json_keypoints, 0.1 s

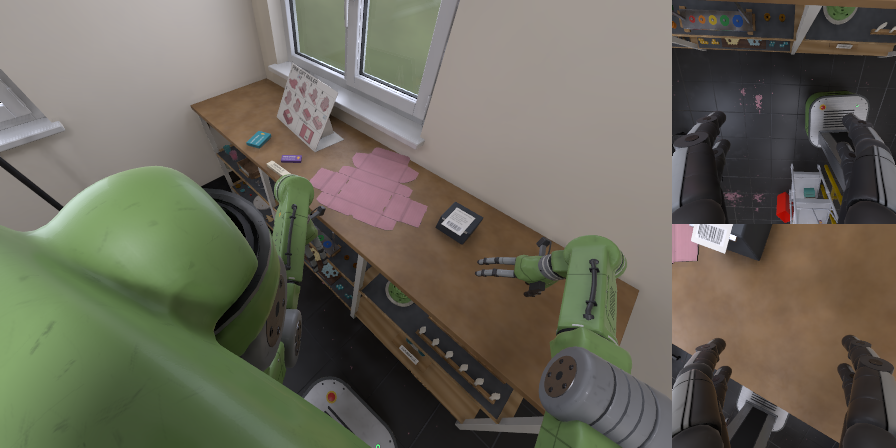R 664 -95 938, 16 27 -95, 35 -92 -20, 126, tips 18 -73 147, 18 73 147, -18 73 147, -18 -73 147. L 341 406 945, 0 0 -100, -8 -100 0, 126, tips 18 73 147, 18 -73 147, -18 -73 147, -18 73 147. Base. Head 42 52. Camera 89 51 1621, 46 41 -79, 66 -75 0
{"right": {"points": [644.8, -127.0, 1052.0, 638.2, -28.3, 952.2, 689.6, -162.0, 923.5], "thumb": [18.4, -73.3, 146.7], "index": [18.4, 73.1, 146.8], "middle": [-18.4, 73.2, 146.8], "ring": [-18.4, -73.2, 146.8]}, "left": {"points": [341.3, 405.6, 1065.3, 335.5, 333.1, 945.2, 347.4, 478.7, 945.5], "thumb": [18.4, 73.4, 146.7], "index": [18.4, -73.4, 146.6], "middle": [-18.4, -73.4, 146.6], "ring": [-18.4, 73.4, 146.7]}, "base": [0.0, 0.0, 0.000], "head": [0.726, 0.908]}

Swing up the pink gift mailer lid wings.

{"right": {"points": [645.1, -127.0, 1051.8, 641.5, -36.0, 950.5, 687.0, -154.4, 925.0], "thumb": [18.4, -61.3, 146.7], "index": [18.4, 61.1, 146.8], "middle": [-18.4, 61.1, 146.8], "ring": [-18.4, -61.2, 146.8]}, "left": {"points": [367.3, 387.4, 1062.6, 340.6, 330.3, 941.6, 397.8, 446.8, 943.6], "thumb": [18.4, 61.4, 146.7], "index": [18.4, -61.4, 146.6], "middle": [-18.4, -61.4, 146.7], "ring": [-18.4, 61.4, 146.7]}}
